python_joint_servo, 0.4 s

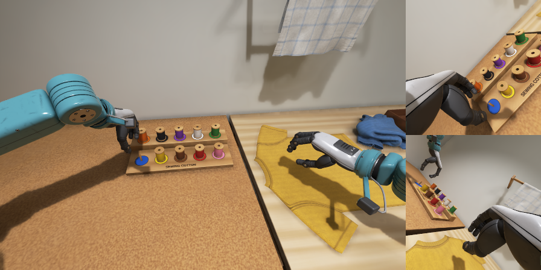R joints 108 82 -116 121 -20 -7 101, 545 -260 897, 49 33 -81, 67 46 59, 24, tips 15 27 124, 21 66 125, 4 66 125. L joints 91 48 -72 110 53 -81 60, 587 209 907, 0 0 -100, -100 0 0, 45, tips 15 -17 124, 21 -77 126, 4 -76 125. Torso joints 196. Base. Head 0 40. Camera 202 0 1258, 76 0 -64, 0 -100 0
right.servo_j([1.891, 1.425, -2.026, 2.116, -0.346, -0.119, 1.764])
right.gripper.move(0.024)
right.move_thumb(0.015, 0.027, 0.124)
right.move_index(0.021, 0.066, 0.125)
right.move_middle(0.004, 0.066, 0.125)
left.servo_j([1.582, 0.842, -1.256, 1.919, 0.927, -1.422, 1.039])
left.gripper.move(0.045)
left.move_thumb(0.015, -0.017, 0.124)
left.move_index(0.021, -0.077, 0.126)
left.move_middle(0.004, -0.076, 0.125)
torso.move(0.196)
base.move(0.000, 0.000, 0.000)
head.move(0.000, 0.701)

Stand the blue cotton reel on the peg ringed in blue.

right.servo_j([1.894, 1.425, -2.029, 2.117, -0.344, -0.120, 1.761])
right.move_index(0.021, 0.067, 0.125)
left.servo_j([1.542, 1.097, -1.216, 1.997, 0.980, -1.365, 0.998])
